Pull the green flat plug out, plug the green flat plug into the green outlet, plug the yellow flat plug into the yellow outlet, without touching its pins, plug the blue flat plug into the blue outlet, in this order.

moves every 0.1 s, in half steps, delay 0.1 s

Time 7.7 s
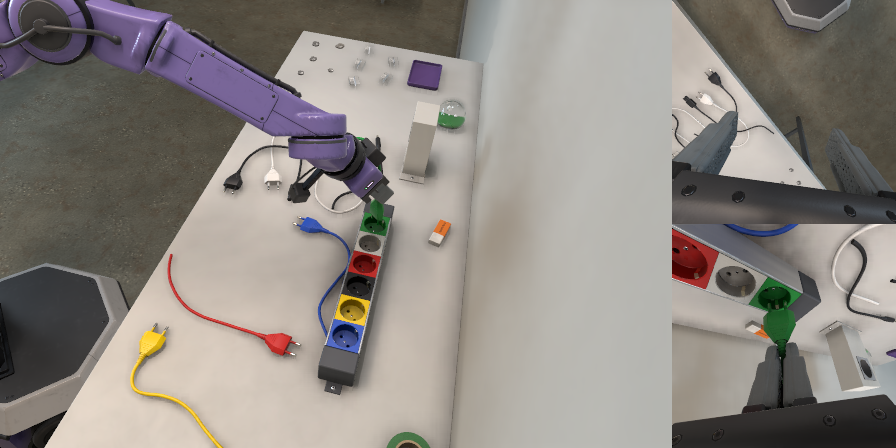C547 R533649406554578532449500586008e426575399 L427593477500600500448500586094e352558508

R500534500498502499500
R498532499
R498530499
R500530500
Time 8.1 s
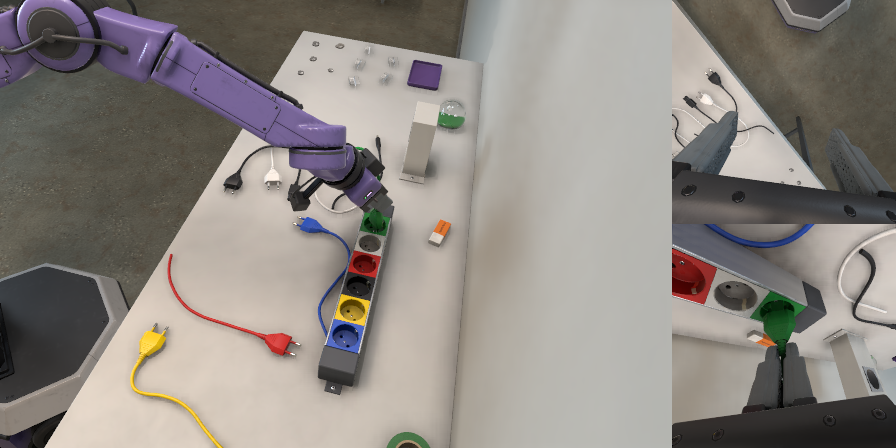C547 R533654406554578531450501587008e427578399 L427593477500600500448500586094e352558508

R500530500
R500534500
R500530500
R498526499
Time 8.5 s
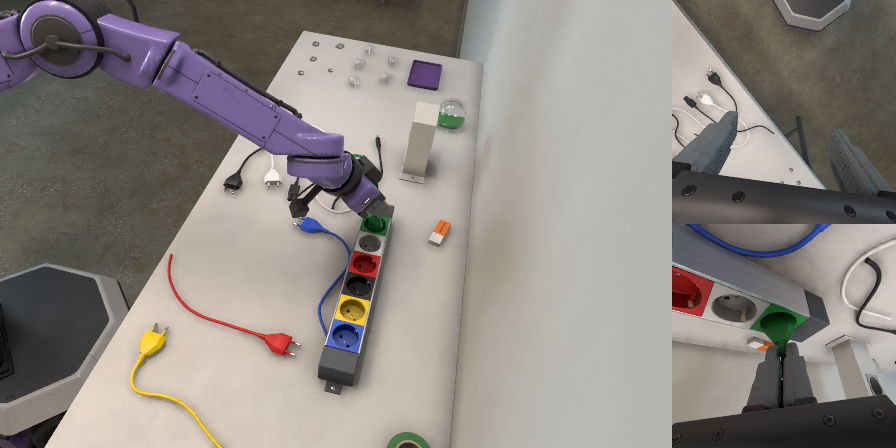C547 R534657406555578531450501587008e428579398 L427593477500600500448500586094e352558508

R498522499
R501512498
R501504498
hold
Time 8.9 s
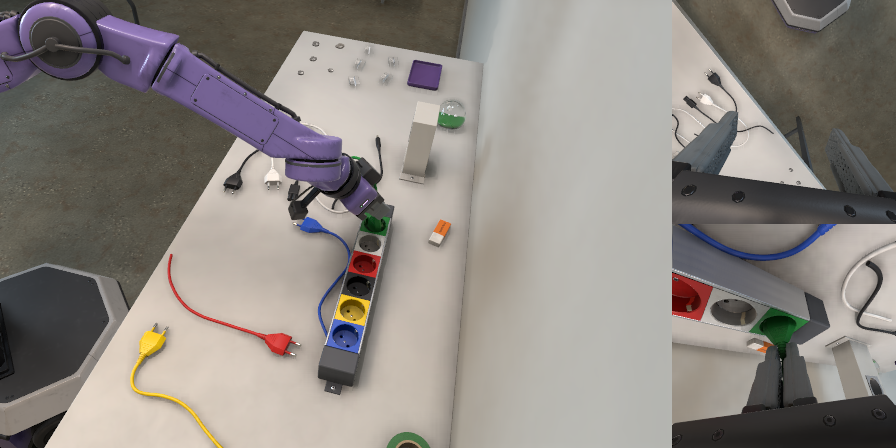C547 R533658407555577531450501587008e428579398 L427593477500600500448500586094e352558508

R501502498
hold
hold
R501510498
R501518498
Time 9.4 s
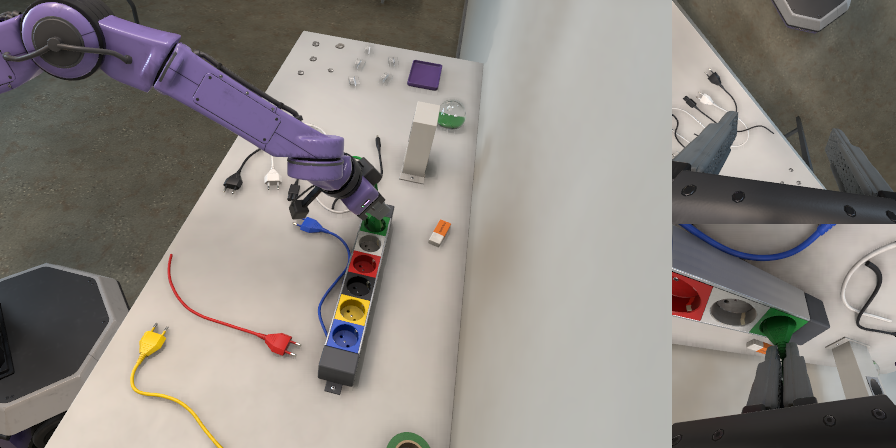C547 R533658407555578531450501587008e428579398 L427593477500600500448500586094e352558508

R501524498
R501528498
hold
hold
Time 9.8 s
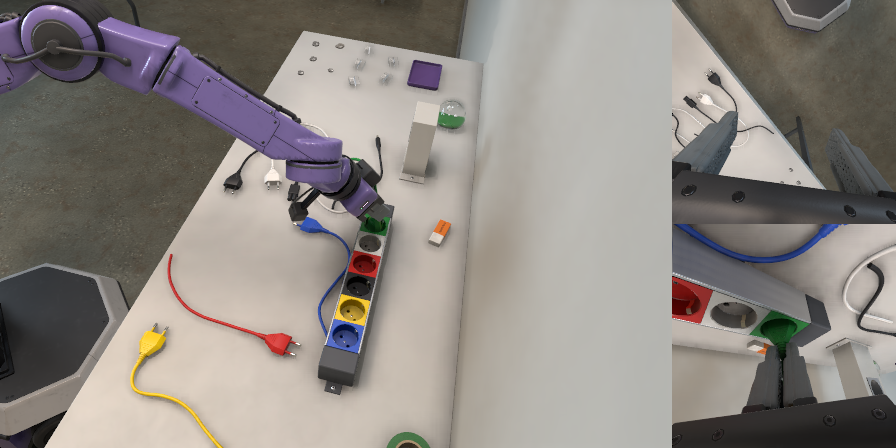C547 R533659406556577531450501587008e428580398 L427592477500600500448500586094e352558508

R500510500e502506511
R500502500e499500509
R500498500
hold
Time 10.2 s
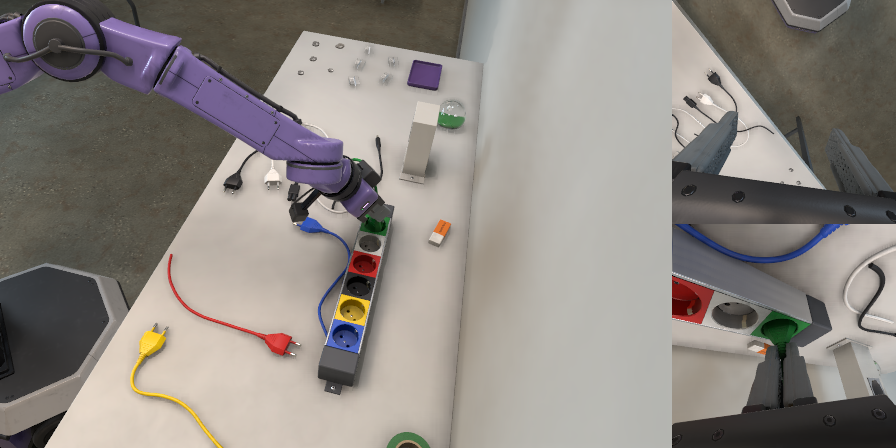C547 R533659406555578531450501587008e428580399 L427593477500600500448500586094e352559508

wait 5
R499496502
hold
hold
hold
R499496502500500500514
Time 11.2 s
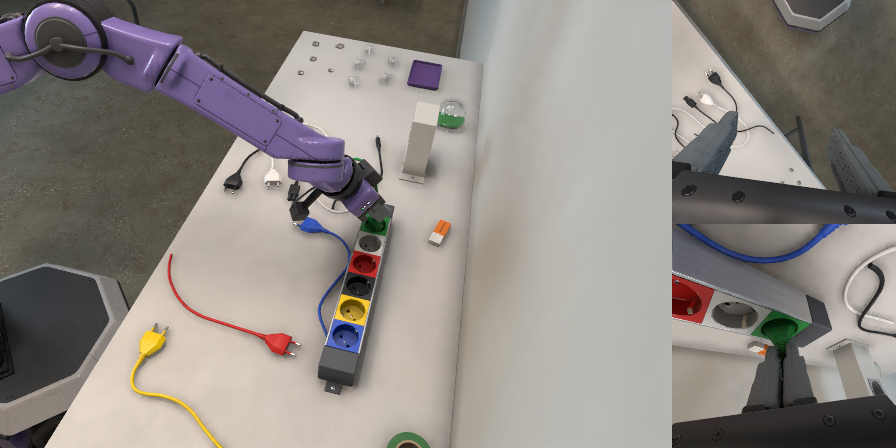C547 R533659406554578530450501587008e428579399 L427593477500600500448500586094e352558508

hold
R500498500
hold
hold
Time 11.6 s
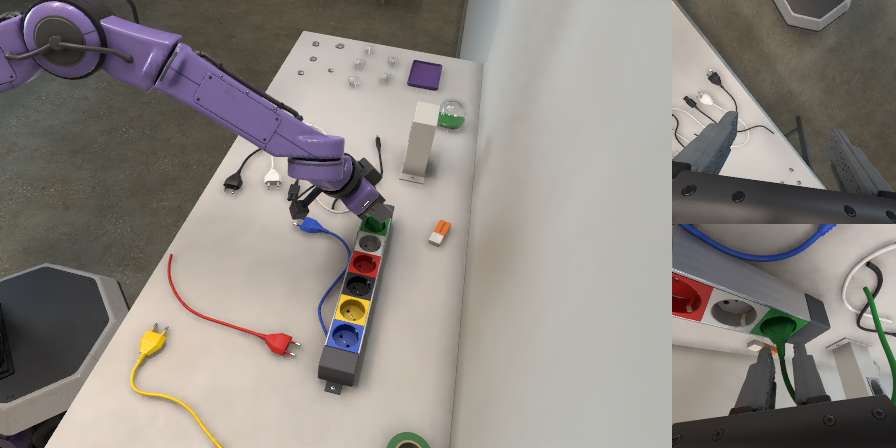C547 R533658407554578530450501587022e428580399 L427593477500600500448500586094e352558508

hold
hold
hold
hold
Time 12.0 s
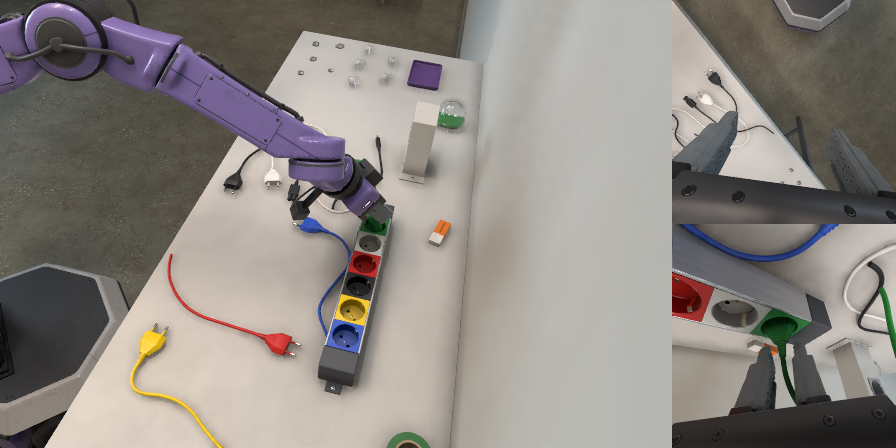C547 R533658406554578530450501587022e428580399 L427593477500600500448500586094e352558508

hold
R498502499
hold
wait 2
R491486496
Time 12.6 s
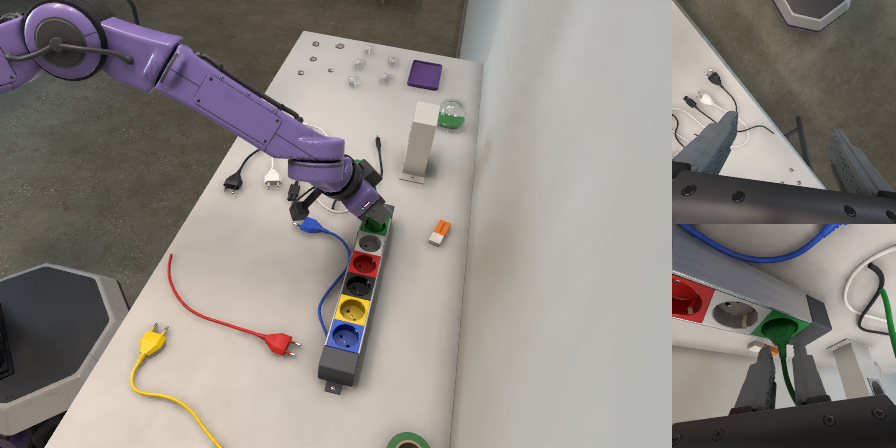C547 R533659406554578530450501587022e428580399 L427593477500600500448500586094e352558508

R480472490500500500503
R467450481502500501500
R453436473503502502500
R440430464510508507500
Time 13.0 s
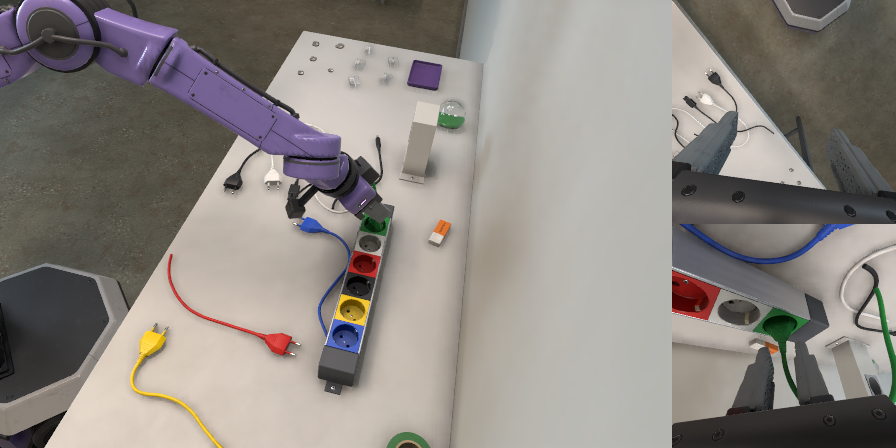C547 R530654404554578531450501587025e425572398 L427593477500600500448500586094e352559508

R428432456518516513504e454414479
R419446444529528521500e452422468
R412458437537538527500e453430459
R408472429545546533500e455440450
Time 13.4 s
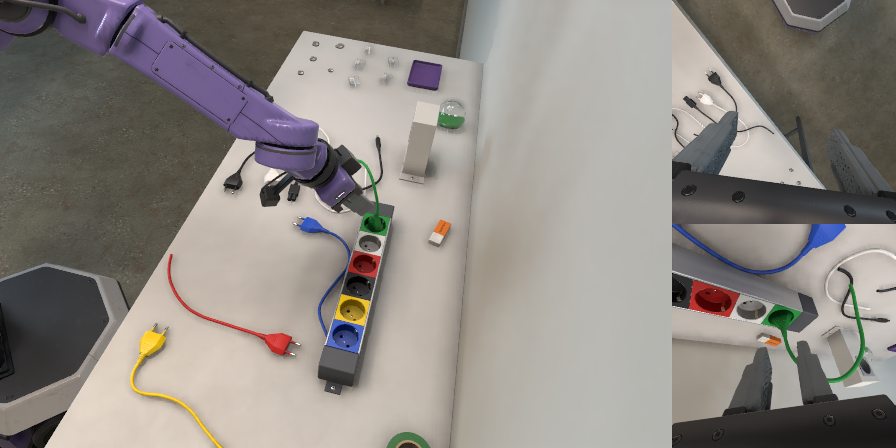C547 R520644397552578533459489590029e418559393 L427593477500600500448500586094e352558508

R405480427550550536500e456448444
R402488424551552539500e459456441
R402492424551552542500e459464441
R402496424550552543500e460470442
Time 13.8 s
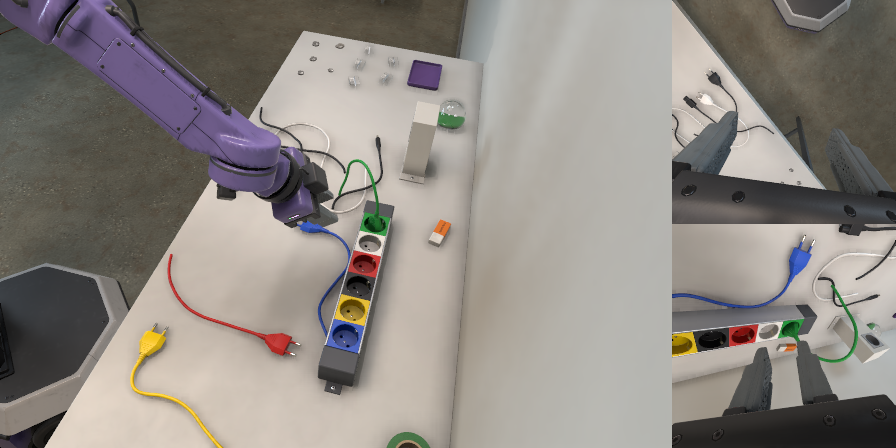C547 R505641386548578540488461591029e411552385 L427593477500600500448500586094e352558508

R402500424550552543500e465476443
R400502423549550545500e466480444
R400504423548550547500
R400506423547550548500
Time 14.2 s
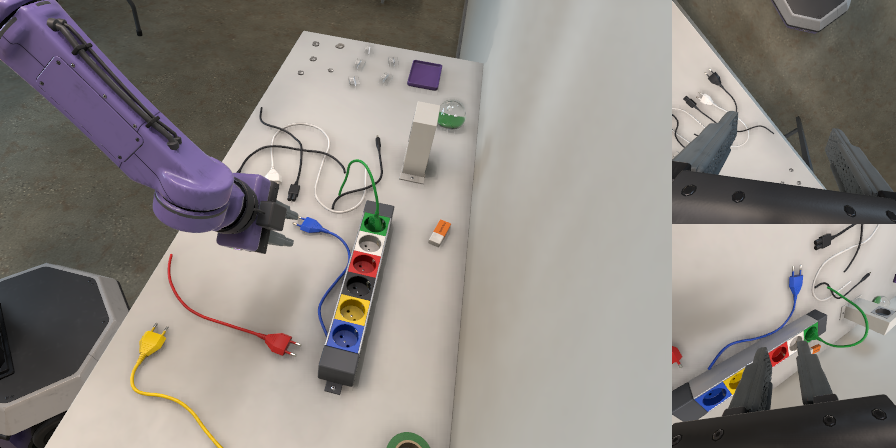C547 R490641374543576548522439576029e405548376 L427593477500600500448500586094e352558508

R402510424545550550500e485498467
R401514426544550552500e498504482
R402516424543550553500e509512487
R402518424542550555500e518518486
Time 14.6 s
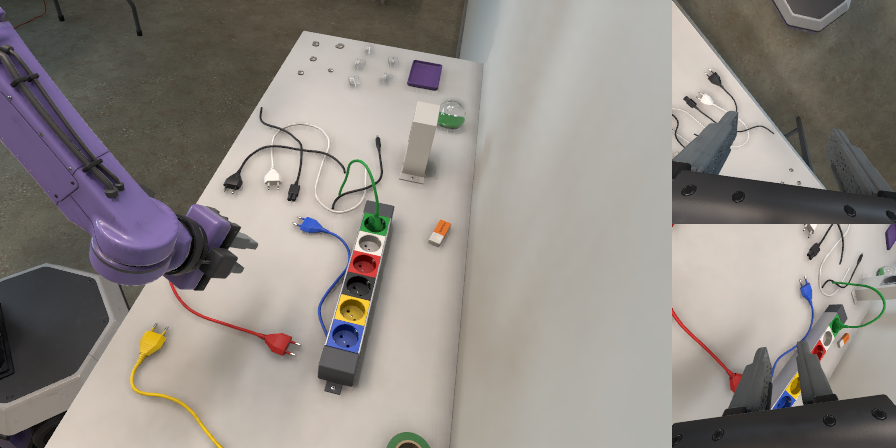C547 R475642363537574556556434550029e403548371 L427593477500600500448500586094e352558508

R403522423542548555500e515522472
R404528424541548556500e513528458
R407536428540546558500e518536454
R411546431538546560500e520544448
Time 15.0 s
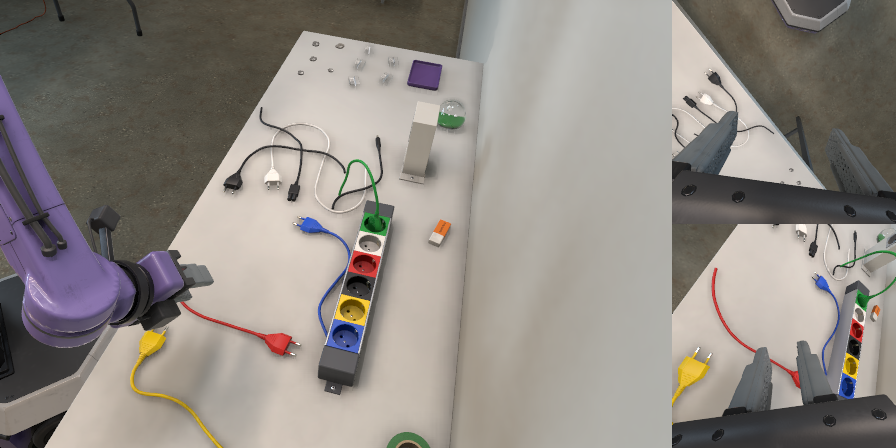C547 R460645351532571563583447518029e406551366 L427593477500600500448500586094e352558508

R420554437537544558500e519550440
R426564445534544559500e515556432
R436570452532540558500e511562429
R446568461529536553500
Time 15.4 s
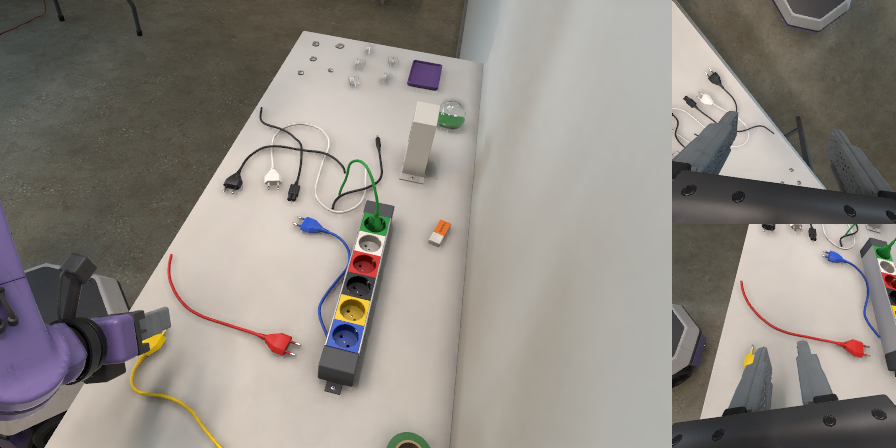C547 R448654342526567570596475488029e408560356 L427593477500600500448500586094e352558508

R458560470524530542500
R472540480515520528500
hold
hold
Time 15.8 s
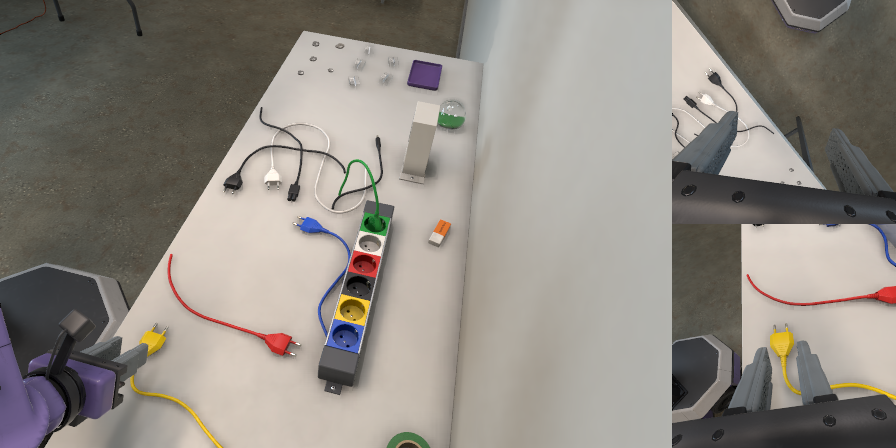C547 R442663337523563574596498472029e409566349 L427593477500600500448500586094e352558508

hold
hold
R500500500
R500502500
R501510506
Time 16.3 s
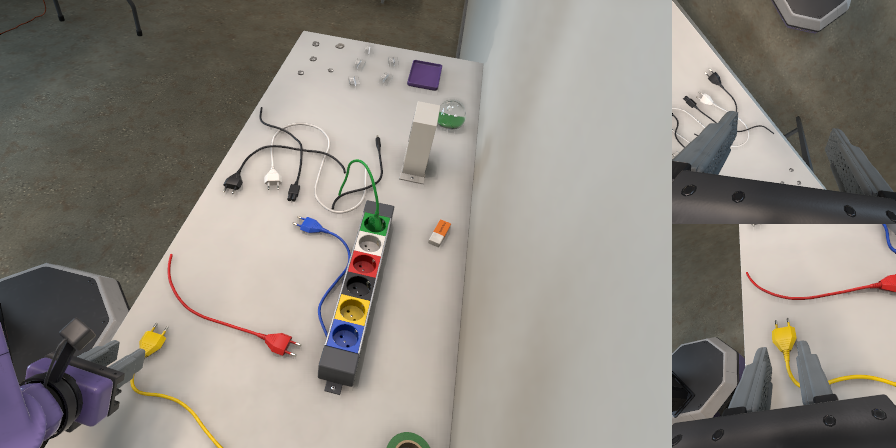C547 R441663337523563574596500471029e409567349 L427593477500600500448500586094e352558508

R502520511500500500496
R504532518
R506540522500500500497
R506542522
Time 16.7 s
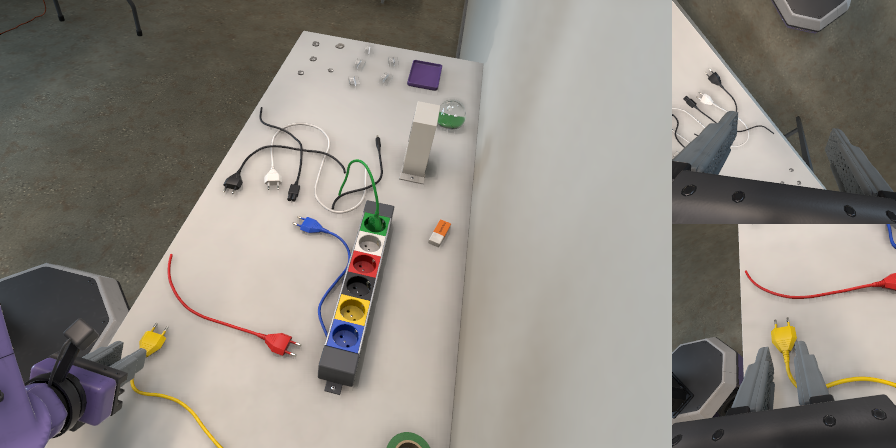C547 R442666338523563574596500471022e410569349 L427593477500600500448500586094e352558508

R505538521
R504530515
R502522511
hold
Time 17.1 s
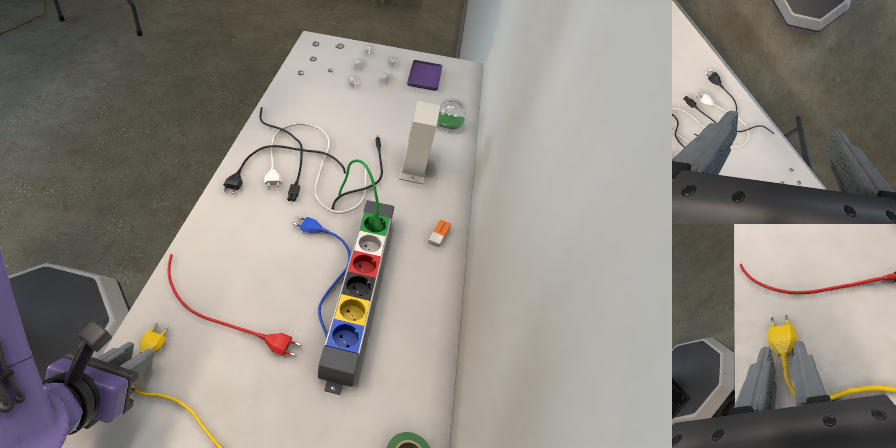C547 R443672341523563574596500471022e411571348 L427593477500600500448500586094e352558508

R502506504
R500502503
R500500503500500500478
hold
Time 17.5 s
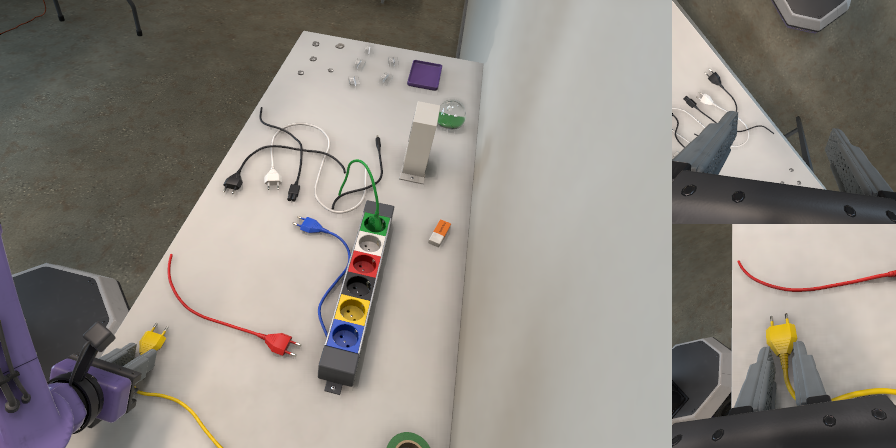C547 R443673342523563574596500471022e411571348 L427593477500600500448500586094e352558508

hold
R500500500
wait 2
R500486497492500497500
R500470497484500496500
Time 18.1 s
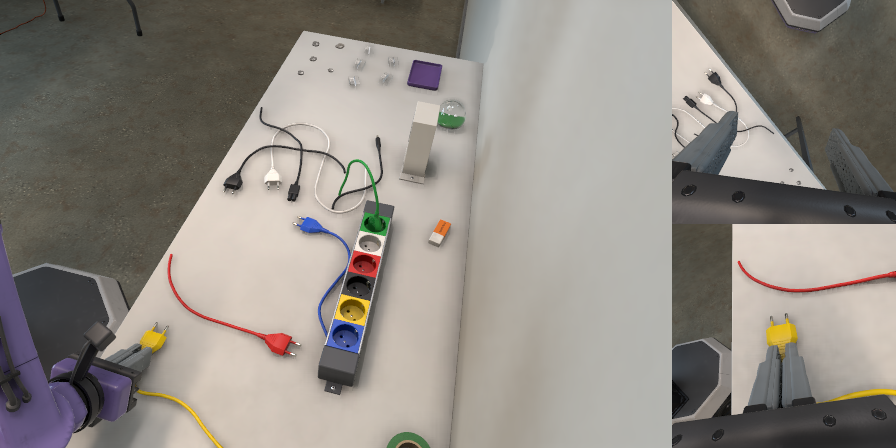C547 R443673342523563574596500471006e411571348 L427593477500600500448500586094e352558508

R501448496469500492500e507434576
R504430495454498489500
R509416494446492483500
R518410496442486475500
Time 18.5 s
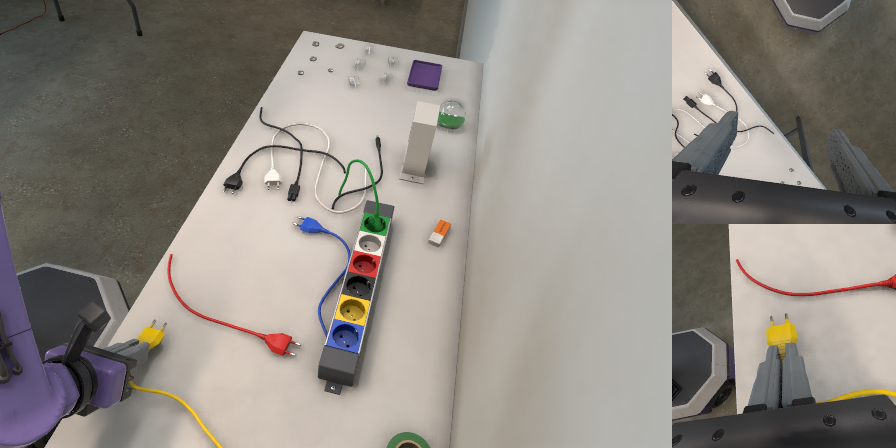C547 R443666341526573563595491472006e412560362 L427593477500600500448500586094e352558508

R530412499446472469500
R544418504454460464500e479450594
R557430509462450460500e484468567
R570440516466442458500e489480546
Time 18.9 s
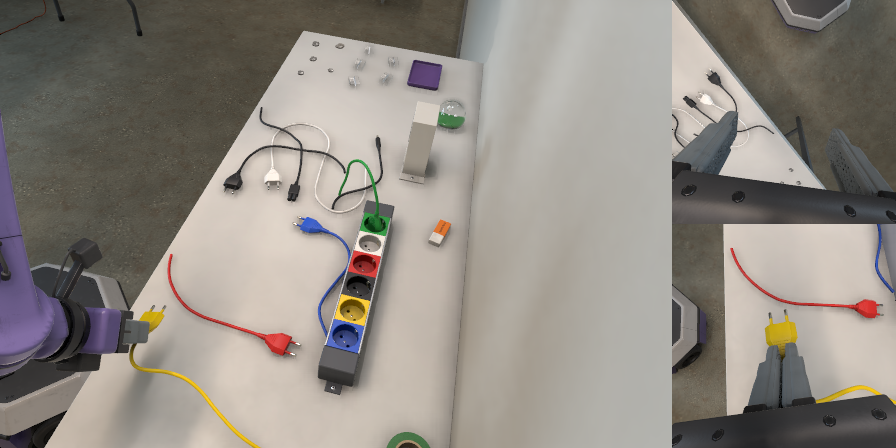C547 R448652341531584544595470492006e409551377 L427593477500600500448500586094e352558508

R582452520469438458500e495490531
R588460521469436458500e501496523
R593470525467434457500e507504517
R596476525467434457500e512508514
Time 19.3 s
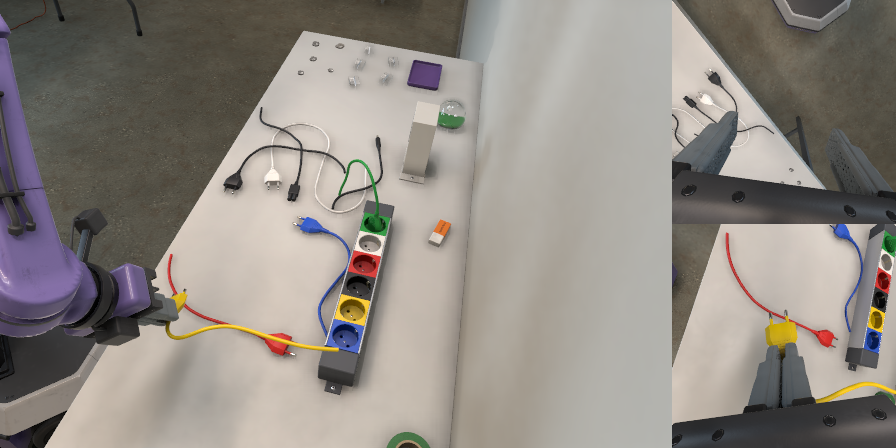C547 R460645344536584541583451528006e408550382 L427593477500600500448500586094e352558508

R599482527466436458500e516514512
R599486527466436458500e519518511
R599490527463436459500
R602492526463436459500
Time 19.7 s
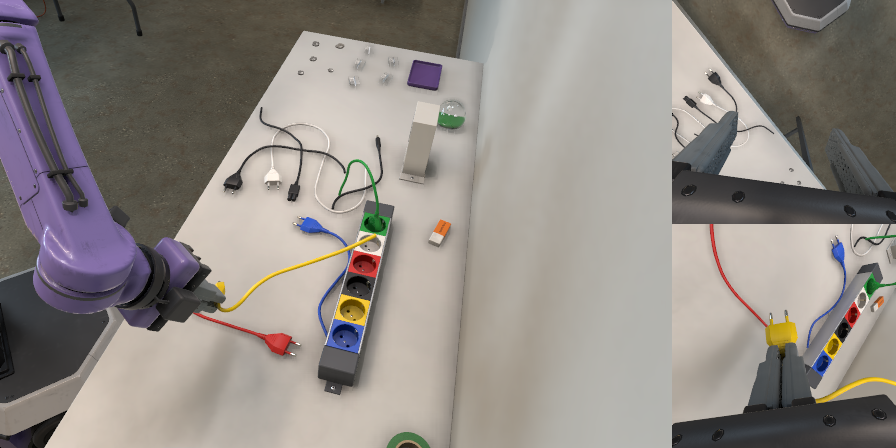C547 R475642348540583539555444563006e411552384 L427593477500600500448500586094e352558508

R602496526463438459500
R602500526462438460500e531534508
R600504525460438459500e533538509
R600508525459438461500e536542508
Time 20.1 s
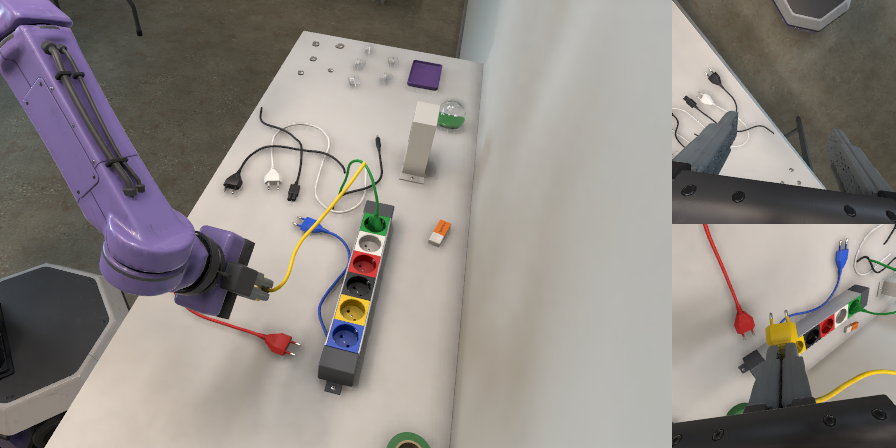C547 R491641352545581537517452586006e416557384 L427593477500600500448500586094e352558508

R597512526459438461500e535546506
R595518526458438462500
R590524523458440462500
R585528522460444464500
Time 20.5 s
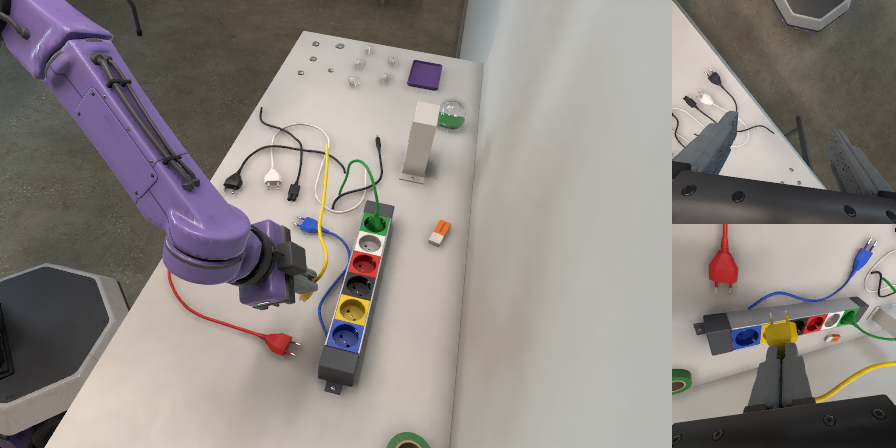C547 R506643356549580535478472594006e421565385 L427593477500600500448500586094e352558508

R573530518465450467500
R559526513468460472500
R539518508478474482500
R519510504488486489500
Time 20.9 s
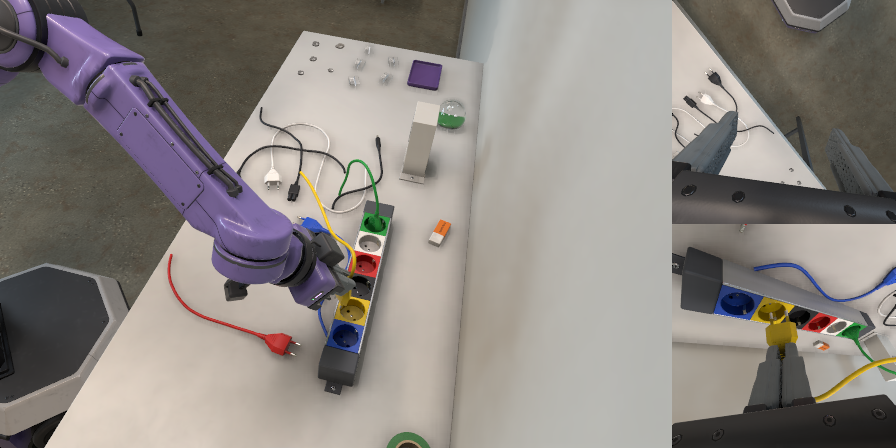C547 R518648359553578534451495587006e425572384 L427593477500600500448500586094e352558508

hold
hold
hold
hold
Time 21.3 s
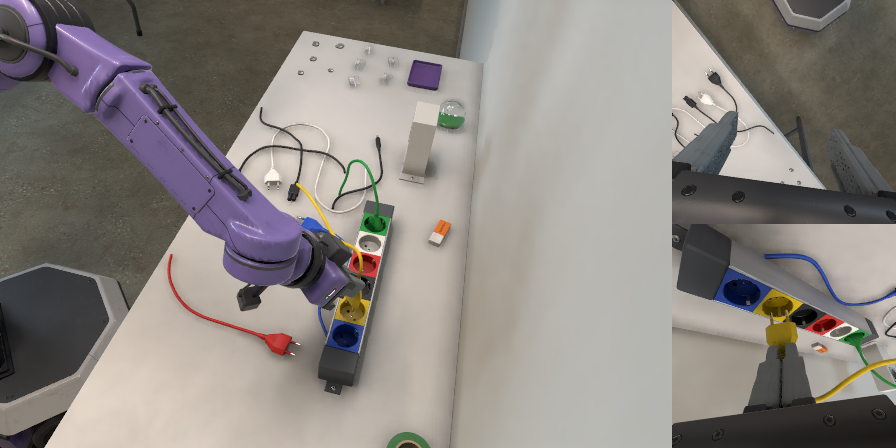C547 R519649359554577533448500585006e426572384 L427593477500600500448500586094e352558508

hold
hold
hold
hold
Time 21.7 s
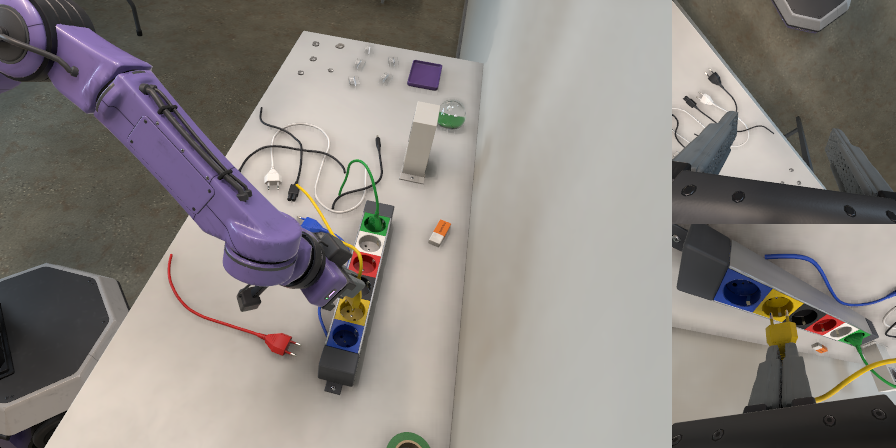C547 R519649359554577533448500585006e426572384 L427593477500600500448500586094e352558508

hold
hold
R500500500503500492500e500500500
R500502500508500486500
R498510499511502481500
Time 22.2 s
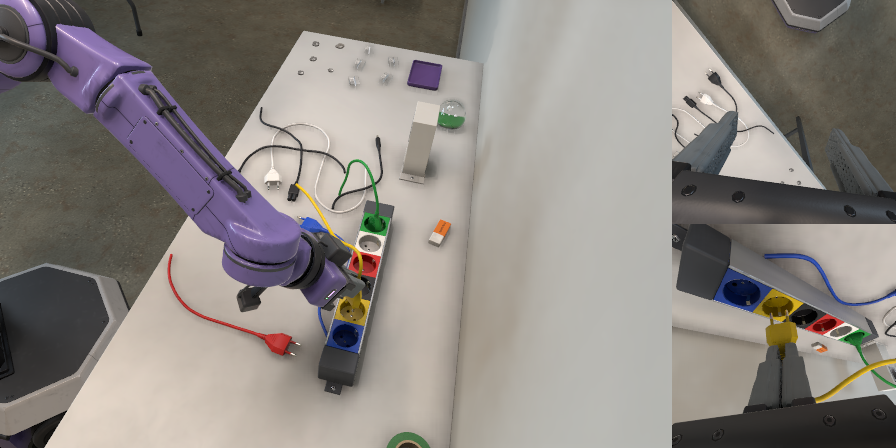C547 R519649359556575534448500585006e426572384 L427593477500600500448500586094e352558508

R498518499511502481500
R498526499
R498532499
R500534500
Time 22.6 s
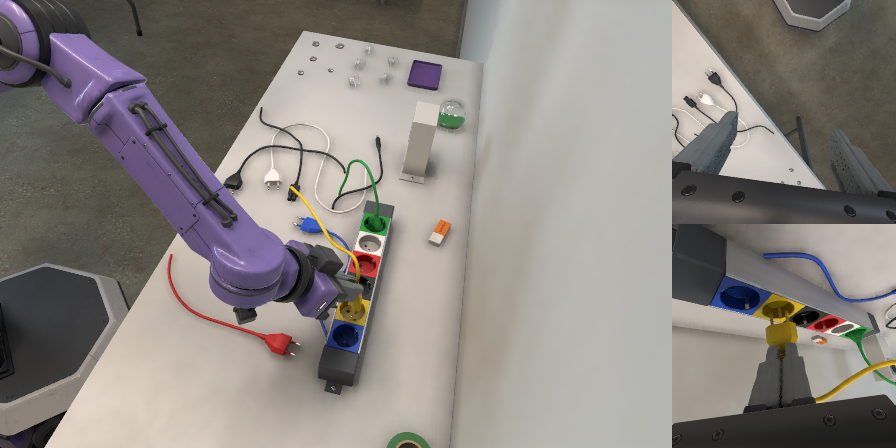C547 R519652359562569537448500586006e426573381 L427593477500600500448500586094e352558508

R498536499
R500534500
R500532500
R500532500
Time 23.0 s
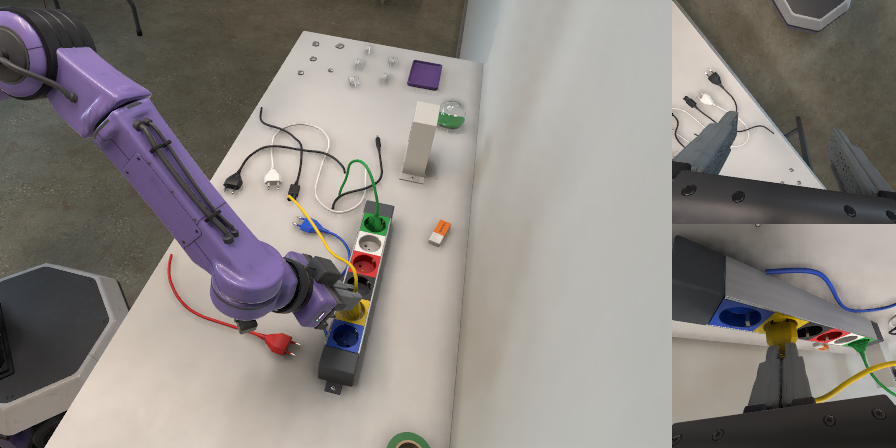C547 R519657359562569537448501586006e427575380 L427593477500600500448500586094e352558508

R498534499500500500500
R500536500
R498532499
R498530499
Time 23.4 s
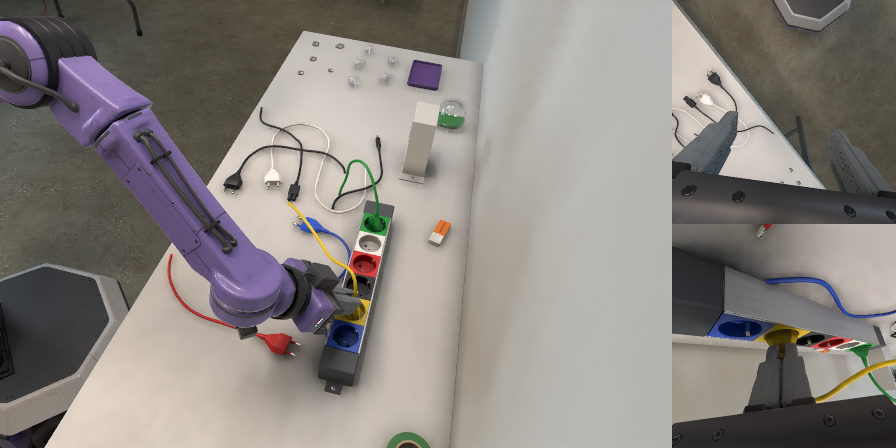C547 R519660359564567538448501586006e427577378 L427592477500600500448500586094e352558508

hold
R500512500
R500502500e502500511
R500500500
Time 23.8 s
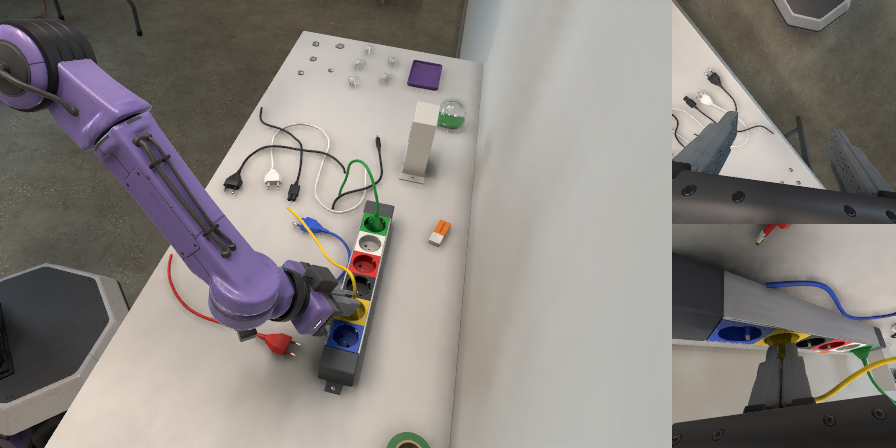C547 R519661359564567538448501586006e427577378 L427593477500600500448500586094e352558508

hold
hold
hold
hold
R498500499500500500516
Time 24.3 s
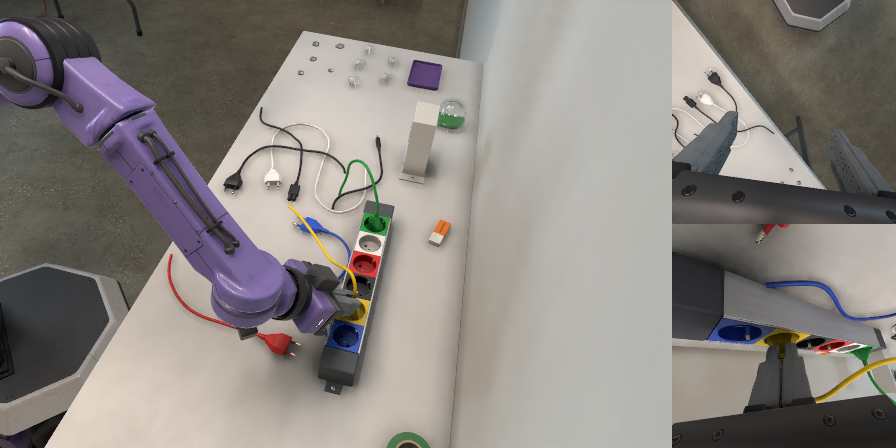C547 R519661359563568537448501586006e427577379 L427593477500600500448500586094e352559508

hold
hold
hold
hold
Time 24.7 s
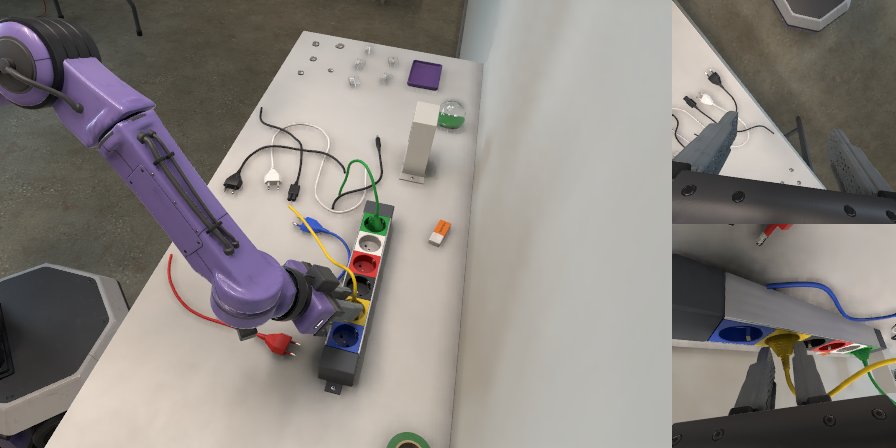C547 R519661359563568537448501586022e427577379 L427593477500600500448500586094e352559508

hold
hold
hold
R502500501
hold
R500500503
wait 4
R491484496
R481468492500502503503
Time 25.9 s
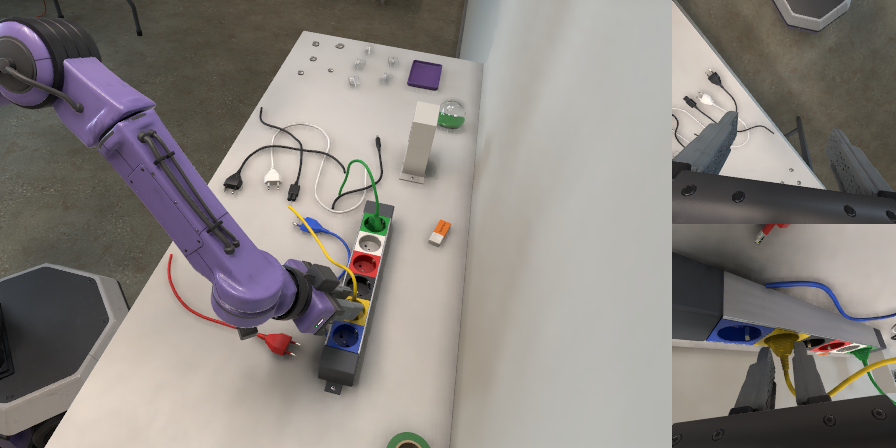C547 R519660359563568537448500586022e427577379 L427593477500600500448500586094e352559508

R473446493500506507500
R469432502501512516500
R471420523501522526500e475440566
R475418549503532534500
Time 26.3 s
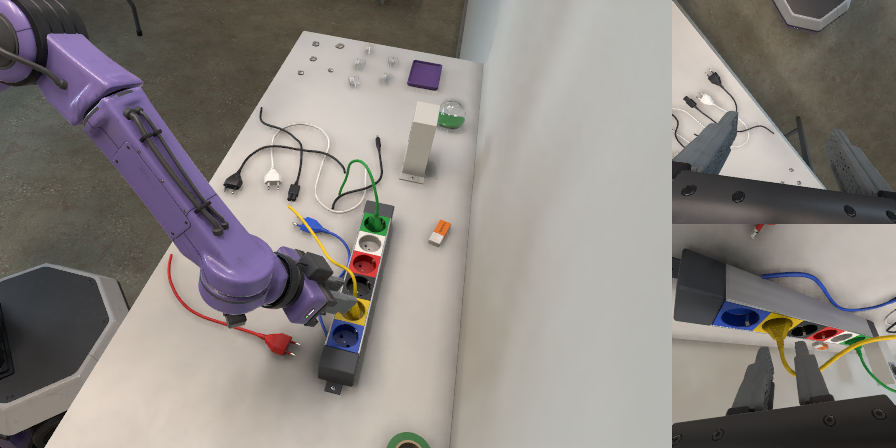C547 R515651359560572535453497588025e424569383 L427593477500600500448500586094e352559508

R478426578501542543500
R481438602501550547500
R482456620499554549500e472494635
R483472630497558549500e474514632
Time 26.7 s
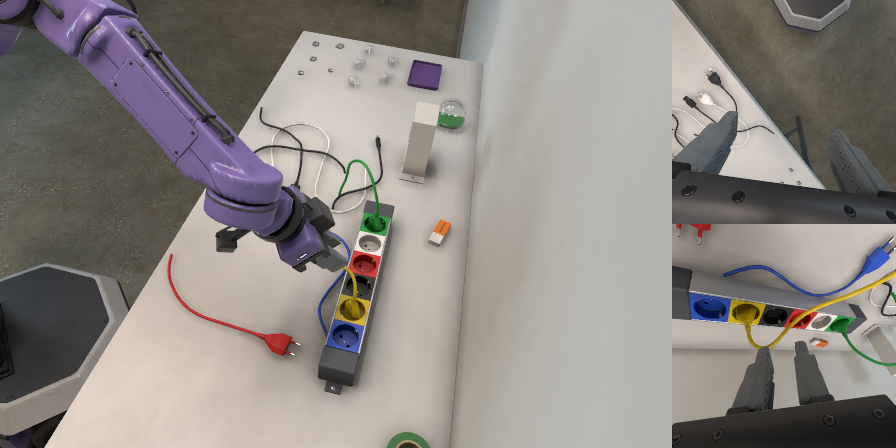C547 R512641372549584523477488596025e419563402 L427593477500600500448500586094e352558508

R483490636494560545500e477532624
R482506638493560544500e481544609
R483524633491560540500e488556592
R484542624489558536500
